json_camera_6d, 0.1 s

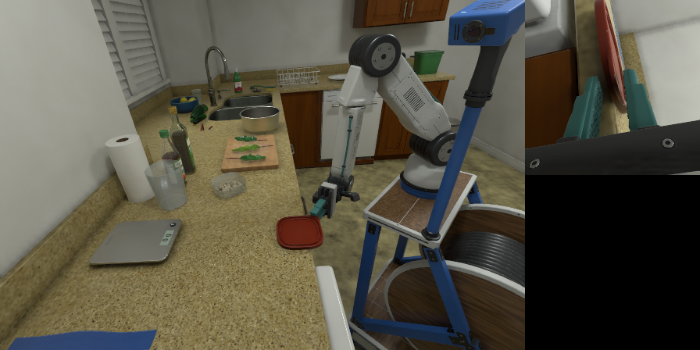R 163 129 791, -58 45 -68, -8 -86 -50, 22. Camera 1435, -8 -86 -50
{"arm": {"position": [0.163, 0.129, 0.791], "rotation": [0.812, 0.230, -0.536, -0.085, -0.863, -0.498], "gripper": 0.022}}

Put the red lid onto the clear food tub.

{"arm": {"position": [0.160, 0.130, 0.788], "rotation": [0.811, 0.230, -0.537, -0.085, -0.863, -0.498], "gripper": 0.022}}
